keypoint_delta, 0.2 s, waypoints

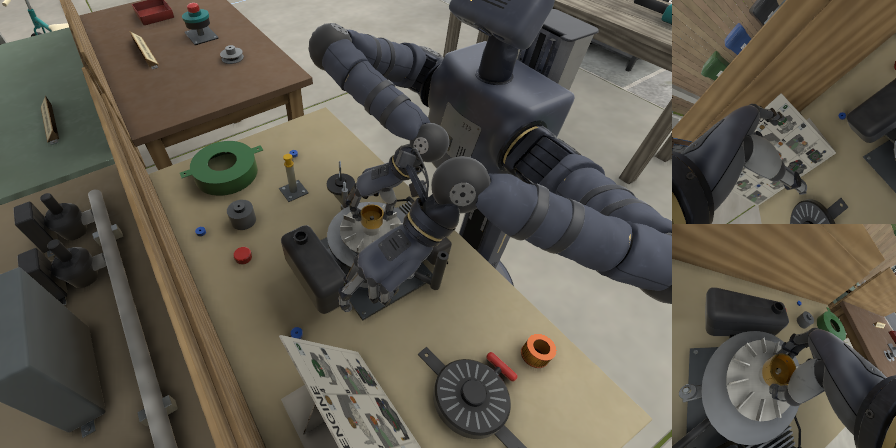R 52 687 608, 1 100 -1, -99 1 12, 45, tips 14 17 124, 24 77 125, 6 76 125, -10 43 56, -22 41 51. L 43 565 343, 0 100 0, 91 0 42, 96, tips 15 12 123, 23 -106 124, 6 -106 125, -10 -40 66, -21 -39 60. Base. Camera 1639, -3 76 65, 100 4 0

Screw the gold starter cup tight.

R501500498478501484521500521t504521496i499489499m500489497r500500500l500500500 L499501500501499500501500500t500500500i499500500m500500500r500500499l500500500 B500500500
